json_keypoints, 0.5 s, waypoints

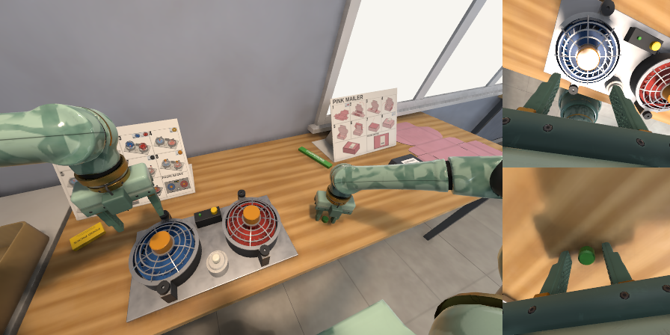R 387 -399 813, 0 0 -100, -50 -87 0, 44. L 428 128 1041, 0 0 -100, 16 -99 0, 70. Base. Camera 143 -28 1385, 70 -25 -67, -34 -94 0
{"right": {"points": [386.4, -399.5, 932.8, 402.9, -371.8, 812.8, 370.9, -427.1, 812.7]}, "left": {"points": [427.9, 128.5, 1161.4, 435.3, 84.1, 1041.5, 420.7, 172.8, 1041.4]}, "base": [0.0, 0.0, 0.000]}

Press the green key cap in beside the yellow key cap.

{"right": {"points": [386.4, -399.3, 932.7, 392.1, -390.5, 812.7, 382.0, -408.0, 812.7]}, "left": {"points": [427.8, 128.7, 1161.4, 435.2, 84.3, 1041.4, 420.6, 172.9, 1041.3]}, "base": [0.0, 0.2, 0.000]}
